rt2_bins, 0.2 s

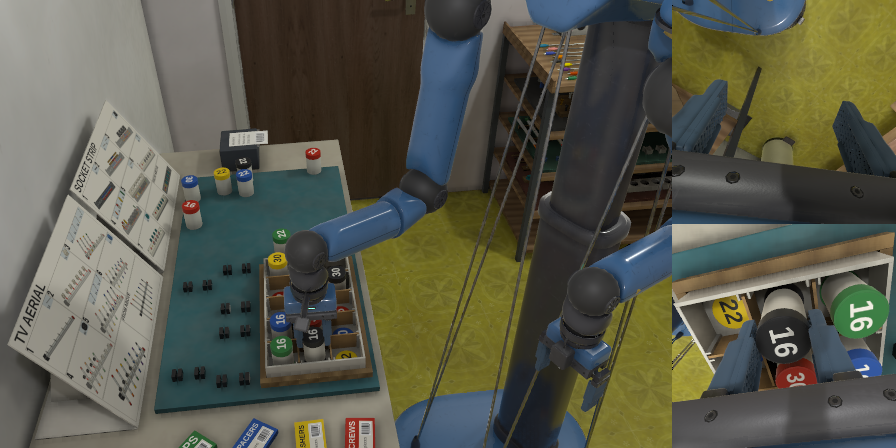R 456 -161 95, 0 0 -100, 85 -52 0, 43. L 170 211 117, 0 0 -100, 5 100 0, 94. Base. Camera 885 564 1042, -44 -65 -62, -81 58 -3

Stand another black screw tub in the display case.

0 128 128 117 128 129 128 98 128 128 128 128 128 128 0 128 128 128
